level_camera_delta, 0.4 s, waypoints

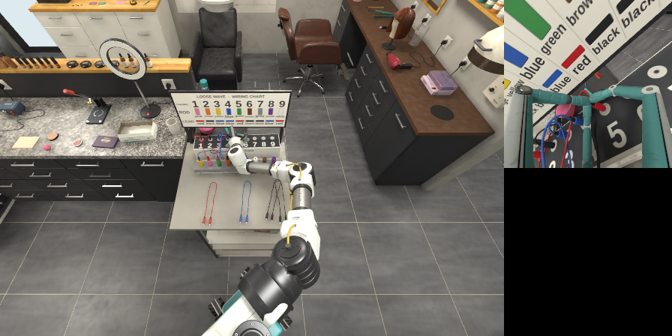R -104 1009 901, -9 40 91, 30 89 -36, 0, tips 0 -1 166, 8 4 167, -6 2 166. Base. Head -42 57. Camera 2043, 0 84 53, 100 0 0

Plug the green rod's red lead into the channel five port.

R502519498500500500508t500513492i484492490m515493490 B500500500 E500500
